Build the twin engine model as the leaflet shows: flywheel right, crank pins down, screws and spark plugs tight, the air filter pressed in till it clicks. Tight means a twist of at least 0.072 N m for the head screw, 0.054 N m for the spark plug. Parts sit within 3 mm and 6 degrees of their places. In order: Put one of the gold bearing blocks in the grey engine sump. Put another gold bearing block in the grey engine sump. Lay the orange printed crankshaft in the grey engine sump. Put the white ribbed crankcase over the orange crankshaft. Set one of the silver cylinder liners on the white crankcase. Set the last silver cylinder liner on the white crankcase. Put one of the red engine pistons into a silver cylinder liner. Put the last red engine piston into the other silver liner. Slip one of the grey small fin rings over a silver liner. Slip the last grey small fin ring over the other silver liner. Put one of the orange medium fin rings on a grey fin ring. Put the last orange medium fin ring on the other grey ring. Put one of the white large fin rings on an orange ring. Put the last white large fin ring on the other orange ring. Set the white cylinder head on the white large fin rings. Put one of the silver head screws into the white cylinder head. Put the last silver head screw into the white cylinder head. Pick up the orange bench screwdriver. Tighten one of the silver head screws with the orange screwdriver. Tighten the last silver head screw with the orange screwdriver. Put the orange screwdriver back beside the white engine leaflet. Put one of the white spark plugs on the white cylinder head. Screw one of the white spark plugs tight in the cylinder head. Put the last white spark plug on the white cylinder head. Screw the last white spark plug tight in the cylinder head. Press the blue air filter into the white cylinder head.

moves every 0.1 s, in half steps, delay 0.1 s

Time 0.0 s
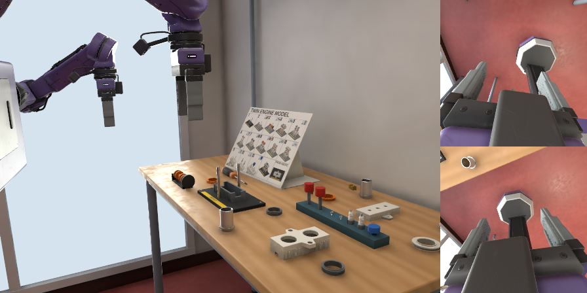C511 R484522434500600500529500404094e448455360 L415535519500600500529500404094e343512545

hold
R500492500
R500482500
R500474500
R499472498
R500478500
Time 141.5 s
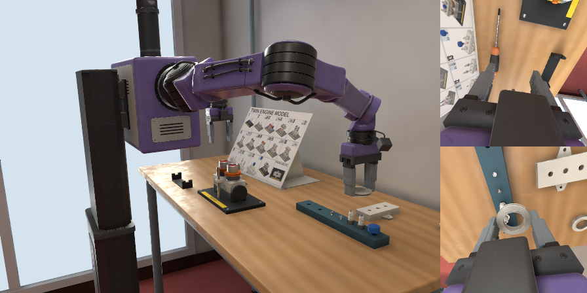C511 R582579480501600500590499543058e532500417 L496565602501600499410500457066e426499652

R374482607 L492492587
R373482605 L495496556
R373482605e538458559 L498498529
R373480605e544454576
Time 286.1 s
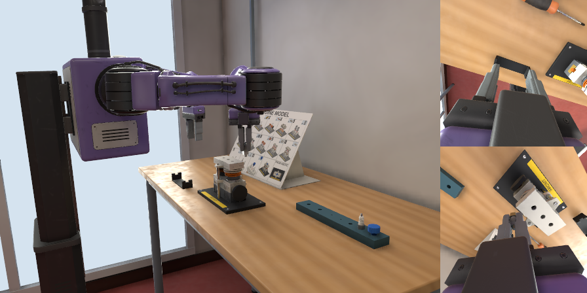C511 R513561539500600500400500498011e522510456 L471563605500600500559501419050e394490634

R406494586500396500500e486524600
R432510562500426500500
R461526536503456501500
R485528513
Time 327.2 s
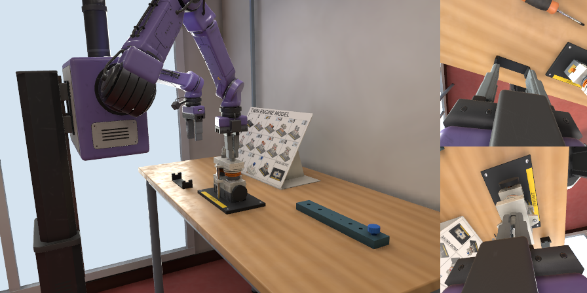C511 R507567537500600500406500466011e477450489 L471563605500600500559501419050e394490634

R498500501500484500500
R497500499500444500500
R499500498500402500500e547506469
R499500498500370500500
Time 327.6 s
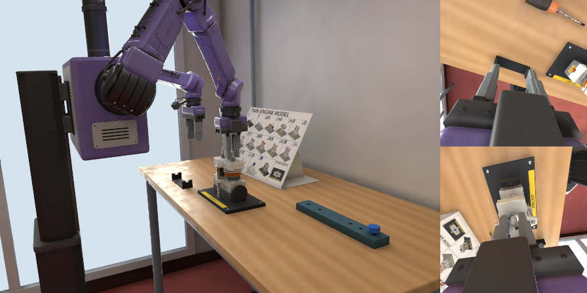C511 R506568537500600500418500443021e480451487 L471563605500600500559500419050e394490634

R502500499500356500500
R502500499500354500500e565522453
R502500499500354500500
R500500500500354500500
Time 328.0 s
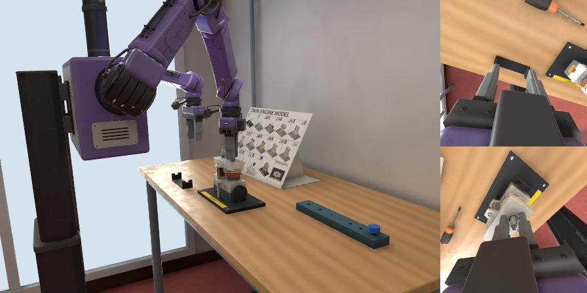C511 R506568537500600500500500400021e491454479 L471563605500600500559500419050e394490634

R499500498500354500500e564536454
R499500498500354500500
R502500499500356500500
R503500501500356500500e558550460
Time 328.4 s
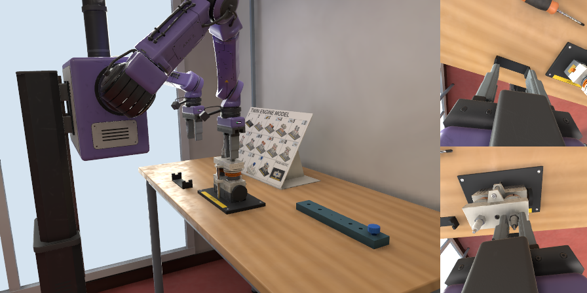C511 R506568536500600500568500427021e501460471 L471563605500600500559500419050e394490634

R501500502500354500500
R500500500500354500500
R502500499500354500500e545556465
R502500499500354500500
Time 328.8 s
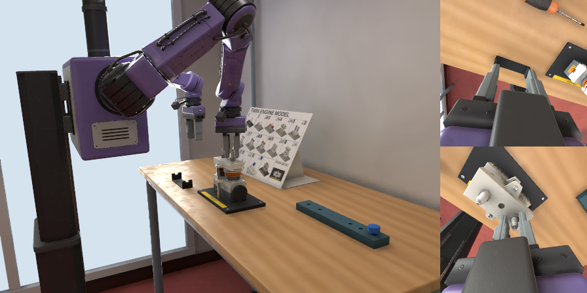C511 R506568536500600500599500514021e509469465 L471563605500600500559500419050e394490634

R502500499500354500500
R500500500500354500500e532554475
R500500500500356500500
R500500500500356500500e527556480
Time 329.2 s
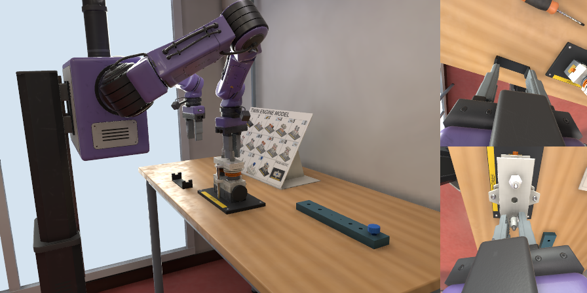C511 R506568537500600500563500577021e515478461 L471563605500600500559500419050e394490634

R501500502500354500500
R501502502500354500500e521554484
R500502500500354500500
R500500500500354500500e515552487
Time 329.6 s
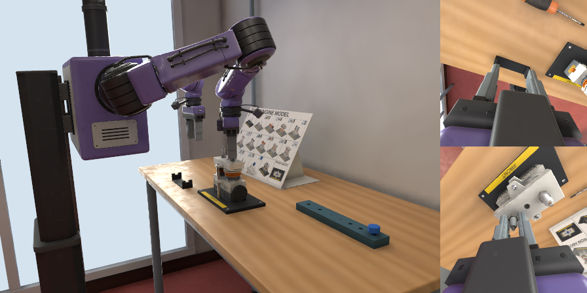C511 R507568537500600500483500599021e519487458 L471564605500600500559500419050e394490634

R498500501500354500500
R500500500500354500500
R500500500501354502500e510550490
R500500500501354502500
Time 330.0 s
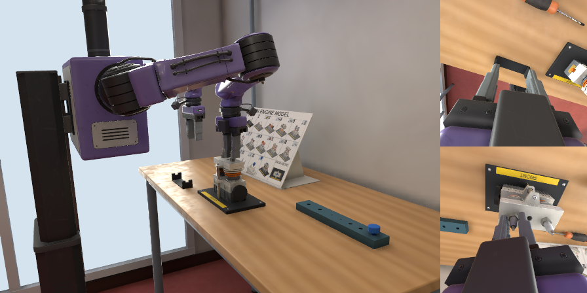C511 R506567537500600500409500543021e521494456 L471563605500600500559500419050e394490634

R500500500500354500500
R497500499500354500500e506544490
R497500499500362500500
R498500501500402500500
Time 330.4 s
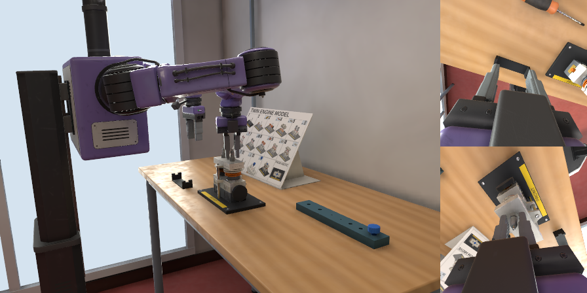C511 R506567537500600500407500462021e522502455 L471563605500600500558500419050e394490634

R500500500500446500500
hold
hold
hold
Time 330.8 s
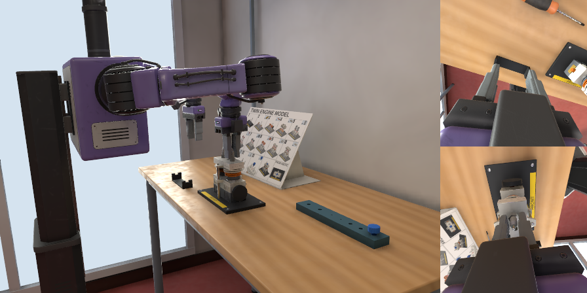C511 R506568537500600500414500449021e522504455 L471563605500600500559500419050e394490634

hold
R500502500500506500480
R500502500500516500500
R500502500500556500500e499488503
R500502500500602500500
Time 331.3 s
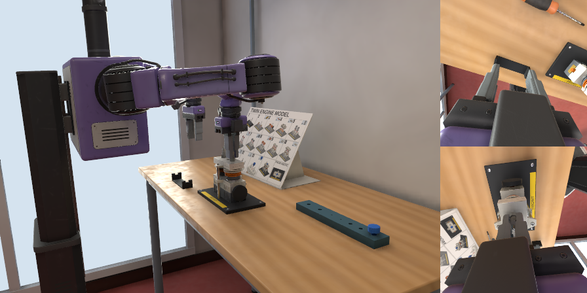C511 R506567537500600500412500453011e522503455 L471563605500600500559500419050e394490634

R500502500500636500500e497464502
R500502500500650500500
R499502498500652500500e493456504
R499502498500652500500
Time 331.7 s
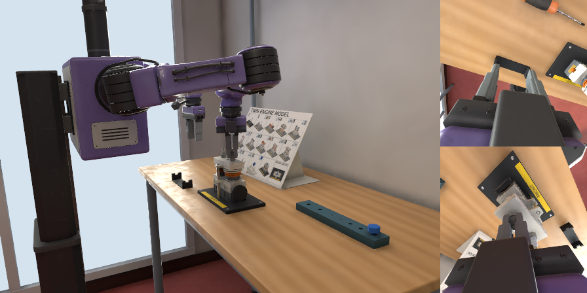C511 R507567537500600500404500527011e521496456 L471563605500600500558501419050e394490634

R499502498500652500500e491456508
R499502498500652500500
R497502499500652500500e488456511
R497502499500652500500
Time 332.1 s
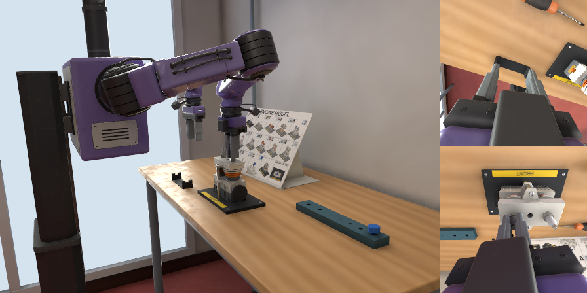C511 R507568537500600500471500596011e519488457 L471563605500600500559501419050e394490634

R497502499500652500500e482450517
R497502499500652500500e480450518
R496502500500652500500
R496502500500654500500e474450524
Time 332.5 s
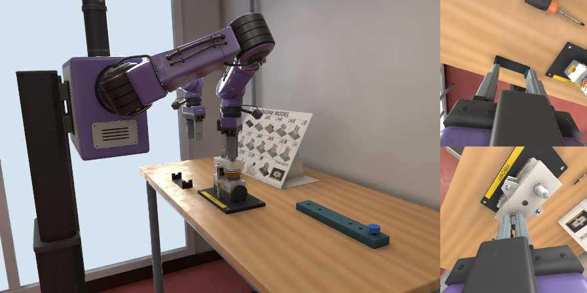C511 R507568536500600500546500589011e516479460 L471563605500600500559501419050e394490634

R496502500498654501500
R497502502498652501500
R497502502500652500500e462444534
R497502502500652500500
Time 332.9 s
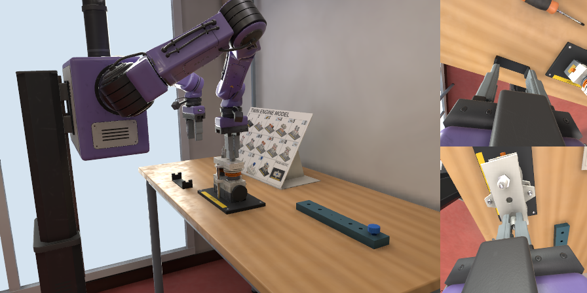C511 R507568536500600500598500519011e510470464 L471563605500600500558501419050e394490634

R497502502500652500500e455448538
R497502502498652501500
R498502504500652500500e446452543
R498502504500654500500
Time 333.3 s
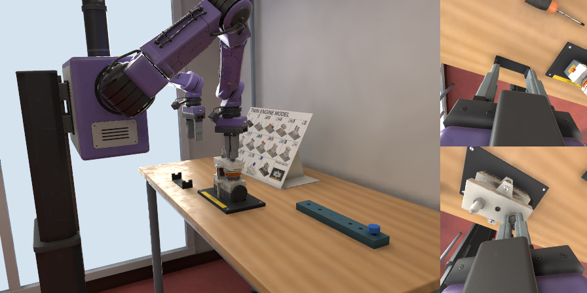C511 R506568536500600500577500436011e502461471 L471563605500600500559501419050e394490634

R498502504500654500500
R499502503500652500500e436464549
R499502503500652500500
R499502503500652500500
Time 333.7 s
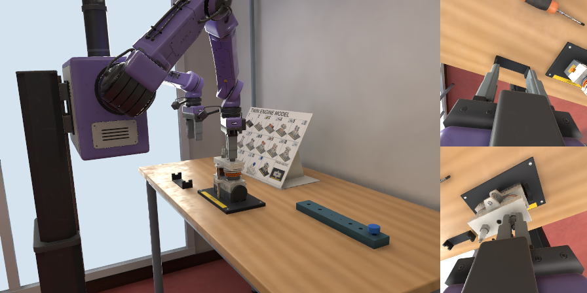C511 R506568536500600500487500401011e491454478 L471563605500600500559501419050e394490634

R499502503500652500500e436480549
R498502501500644500500
R498502501500604500500
hold
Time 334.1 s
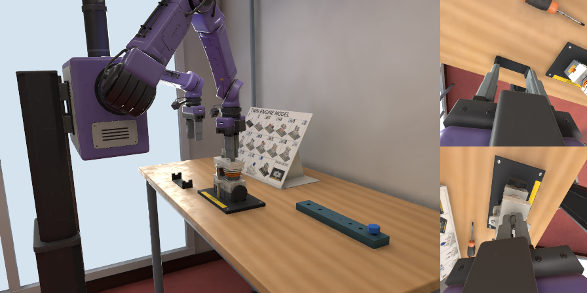C511 R506568537500600500419500442011e481451486 L471563605500600500559501419050e394490634

hold
hold
hold
hold
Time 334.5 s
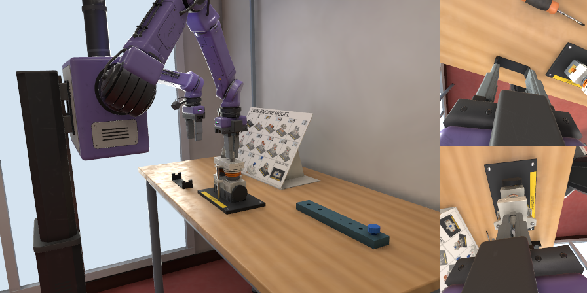C511 R506568537500600500414500449011e480451487 L471563605500600500559500419050e394490634

R500500500500500500500
hold
hold
hold
R500500500500500500514
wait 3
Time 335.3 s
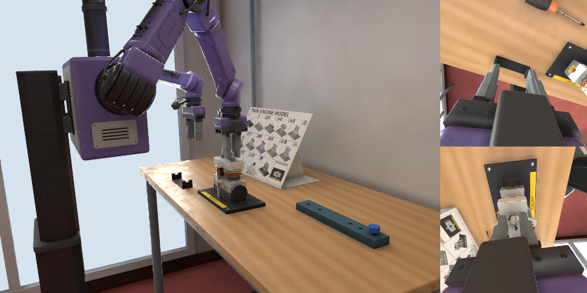C511 R506568537500600500414500449025e480451487 L471563605500600500559500419050e394490634

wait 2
R499492498
R499470498
R508446491500496500500
R527426475500484500500
R553426451500470500500
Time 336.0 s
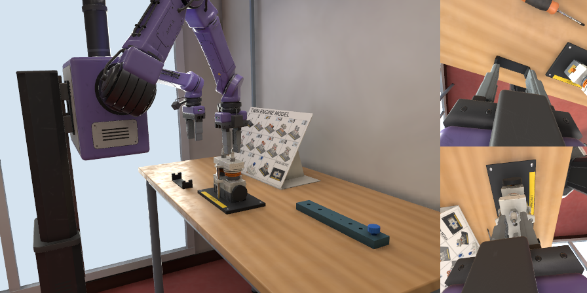C511 R508561536500600500415500447025e479448482 L471563605500600500559500419050e394490634

R582450425500452500500
R603476406498442501500e566506402
R613496396498434501500
R618502393498434501500
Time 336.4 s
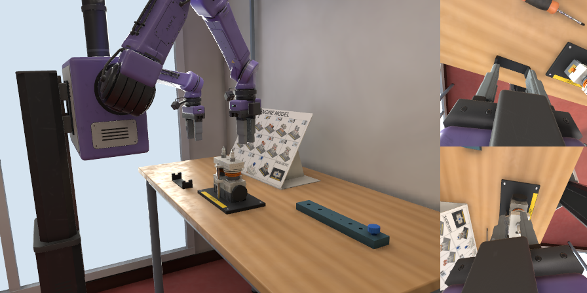C511 R525554520500600501439500421025e487447466 L471563605500600500559500419050e394490634

R618502393500432500500
R617502394499432498500e560542403
R617500394499432498500e555550406
R617502394499434498500e550556411
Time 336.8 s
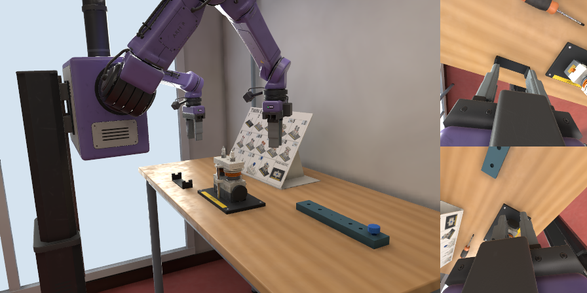C511 R542554504500600501470501405025e498454449 L471563605500600500559500419050e394490634

R618502393499434498500e544560420
R618502393499432498500e540562429
R617502394499432498500e536566438
R617500394499432498500e536568450
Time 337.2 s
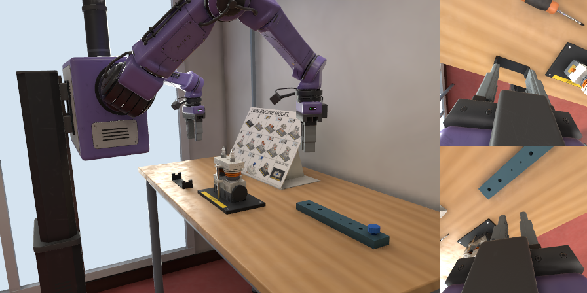C511 R562554486499600501509501400025e505464436 L471563605500600500559500419050e394490634

R617502394499434498500e535568464
R616512397499434498500e536572479
R612534401499436498500e540578493
R599562411499442498500e542584506
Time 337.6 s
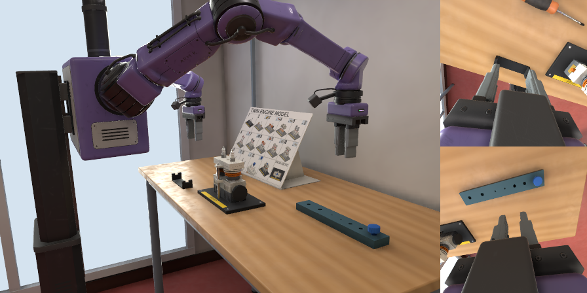C511 R581556469499600501546501411025e511476431 L471563605500600500559500419050e394490634

R579596429499456498500e541588516
R554622450499470498500
R531630473499482498500
R513620490
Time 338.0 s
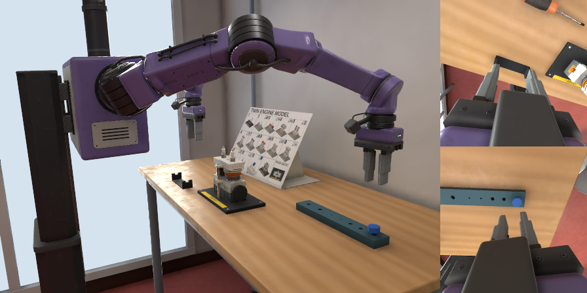C511 R592577458498600500565501424025e517491434 L471563605500600500559501419050e394490634

R504594500
R502564503
R502532503
hold
